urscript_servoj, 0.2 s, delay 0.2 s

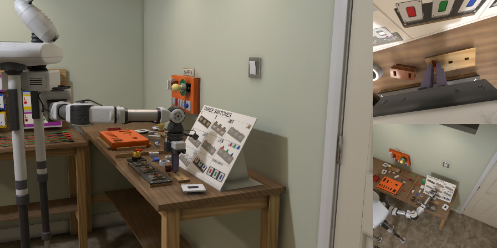R joints 67 94 -93 81 -85 88 -5, 771 -266 882, 0 0 -100, 32 -95 0, 9. Torso joints 608. Base. Camera 688 -1881 1348, 8 98 -17, 100 -8 1
servoj([1.1689, 1.6460, -1.6170, 1.4116, -1.4894, 1.5380, -0.0897])
rq_move(235)
set_torso([0.608])
set_base([0.000, 0.000, 0.0000])

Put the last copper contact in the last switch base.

servoj([1.1723, 1.6671, -1.5994, 1.4140, -1.4714, 1.5582, -0.0897])
rq_move(245)
set_base([0.000, 0.000, -0.0002])
